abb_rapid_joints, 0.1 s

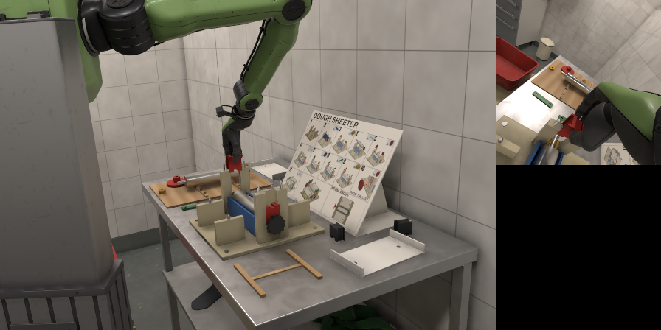R joints -51 105 118 -13 85, 394 -334 183, 1 0 -100, 90 43 1, 19, tips 15 31 123, 21 64 125, 4 65 125, -13 60 121. Torso joints 884. Base. Camera -879 -447 533, 96 5 -28, 4 -100 -6
MoveAbsJ [-51.0,105.2,118.3,-12.8,85.2], vmax, fine, tool0;
g_MoveTo 18.5;
Set_thumb [14.8,31.1,123.2];
Set_index [20.7,63.9,125.0];
Set_middle [4.2,65.3,124.8];
Set_ring [-12.8,60.0,121.5];
Set_torso [884.4];
Set_base [0.0,0.0,0.0];

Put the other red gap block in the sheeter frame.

MoveAbsJ [-51.1,104.9,118.2,-12.6,84.9], vmax, fine, tool0;
g_MoveTo 3.9;
Set_thumb [16.1,47.1,117.8];
Set_index [20.3,52.3,121.2];
Set_middle [4.4,60.5,123.2];
Set_ring [-12.8,59.9,121.5];
Set_torso [876.0];
